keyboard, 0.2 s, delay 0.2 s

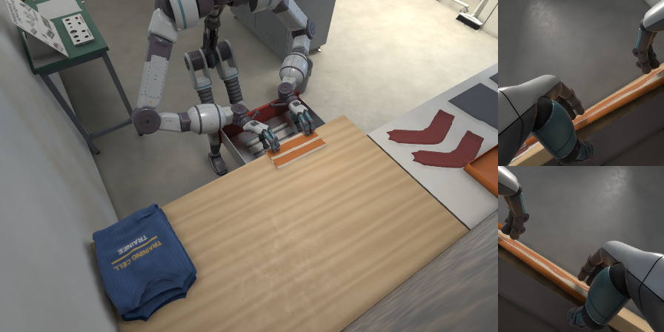R 106 1170 893, 48 61 -63, 38 -79 -48, 56, tips 22 20 153, 30 96 155, 6 96 154. L 275 1171 999, 33 62 -71, -26 78 56, 56, tips 21 -20 153, 30 -96 155, 6 -97 154. Base. Camera 1971, 0 83 56, 100 0 0

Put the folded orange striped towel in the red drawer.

R> d3 r3 s6 L> d4 r3 s6 x1
